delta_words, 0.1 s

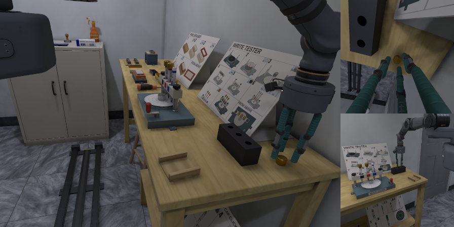R 326 313 465, -1 100 0, 27 0 96, 41. Base. Camera 348, 2 42 91, 100 -6 0

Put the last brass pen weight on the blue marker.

R right 2 down 15 near 1 tipaway 0 B500500500
